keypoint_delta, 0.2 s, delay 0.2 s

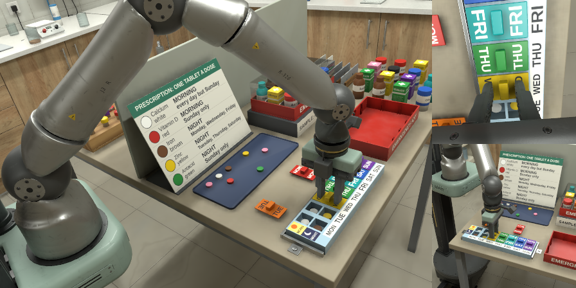R 177 553 620, 0 100 0, 76 0 -65, 28. Camera 1412, -7 53 85, 99 13 0

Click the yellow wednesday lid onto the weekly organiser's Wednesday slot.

R492479501504501497497501503
